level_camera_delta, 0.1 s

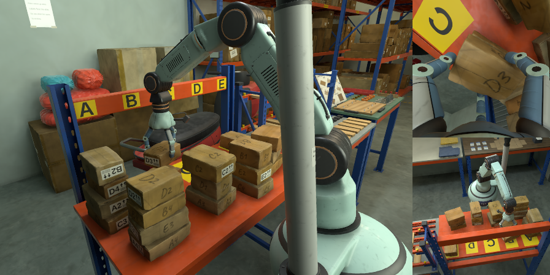R -167 376 846, 0 100 0, -44 0 -90, 95, tips 0 -58 147, 49 27 147, -46 26 147. Base. Camera 545, -1 37 93, 100 2 0

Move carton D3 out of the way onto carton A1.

R532454512500500500485t500507500i489495499m511494499 B500500500
